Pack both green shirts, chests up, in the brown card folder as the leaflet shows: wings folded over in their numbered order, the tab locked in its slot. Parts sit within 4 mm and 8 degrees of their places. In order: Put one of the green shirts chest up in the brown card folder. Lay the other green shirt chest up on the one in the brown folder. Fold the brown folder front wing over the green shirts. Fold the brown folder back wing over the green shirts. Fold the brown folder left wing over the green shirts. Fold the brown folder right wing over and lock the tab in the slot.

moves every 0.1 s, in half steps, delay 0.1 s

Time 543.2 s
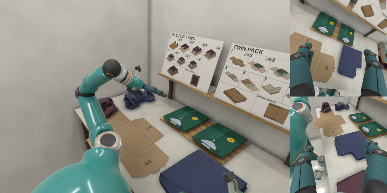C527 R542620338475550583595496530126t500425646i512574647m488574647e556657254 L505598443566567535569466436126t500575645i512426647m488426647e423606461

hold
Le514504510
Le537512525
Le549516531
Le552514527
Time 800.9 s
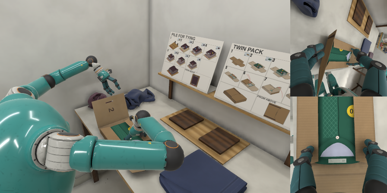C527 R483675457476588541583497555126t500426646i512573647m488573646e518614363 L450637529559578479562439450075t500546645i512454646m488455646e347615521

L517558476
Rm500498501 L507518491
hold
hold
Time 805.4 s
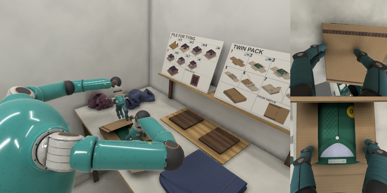C527 R483675457476588541584497555126t500425645i512573647m488572647e519614363 L463673507517595474552469420072t500548645i512462646m488456648e377623516

L491512518491498493500t500500499i500495499m500498498
Rt500502501m500499500 L493520510493500496500t500507499
L499522502t500513500m500491500
L501518498498500499500t500509500
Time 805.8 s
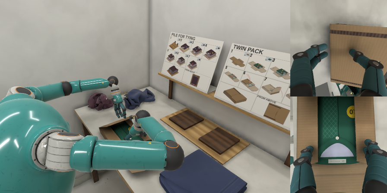C527 R483675457476588541584497555126t500425645i512573647m488573647e518614363 L460674511523591466550459424060t500539644i512461645m488462646e373625517

Lt500506500
hold
hold
Rt500503501 Lt500498500
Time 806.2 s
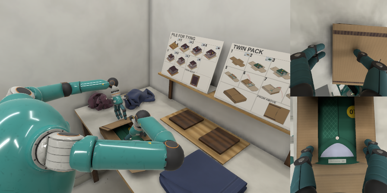C527 R483675457476588541584497555126t500425646i512573647m488573647e518614363 L460676511523591465550458424073t500548644i512457645m488457646e373626516

Lt500496500
Rt500503500 L502504501
Lt500496500
L500504500t500497500
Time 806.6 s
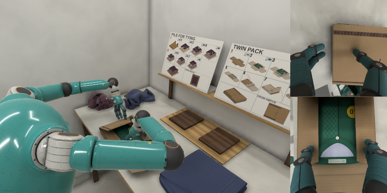C527 R483675457476588541583497555126t500426645i512573647m488573646e518614363 L460676511523591465550458424071t500545644i512457645m488457646e373626516

hold
Lt500498500
hold
L503504497
L504506493
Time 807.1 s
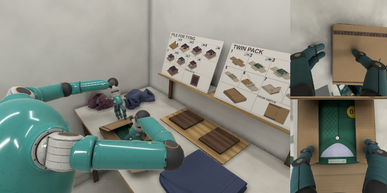C527 R483675457476588541584497555126t500426645i512573647m488573646e518614363 L460676511523591466550458424068t500543644i512457645m488457646e373626516

L507508491
L507506491t500501500
Rt500501501 L507504491
Rm500498501 L507502490
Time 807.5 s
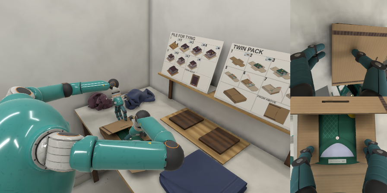C527 R483675457476588541583497555126t500426645i512573647m488573646e518614363 L461677509523591466550458424068t500542644i512457645m488457646e374627516

L507500490t500501500
Rt500501501 L507500490501500502500t500502500
L507500490505500504500
L507500490505500504500
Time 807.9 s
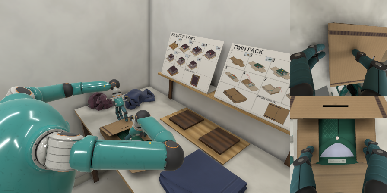C527 R483675457476588541584497555126t500426646i512573647m488573647e518614363 L463677507522592467550460424069t500544644i512457645m488457646e375627515

Rm500499501 L507500491507500504500
L507502491509500505500
L507502490509500507500
L507504490510500507500
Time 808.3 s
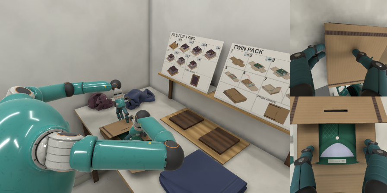C527 R483675457476588541584497555126t500426646i512573647m488573647e518614363 L464677505519594472552466421070t500544644i512457645m488457646e377626515

L505506489512500508500
Rm500499500 L505508491512500510500
L504506495510500507500
L502504499505500504500t500499500
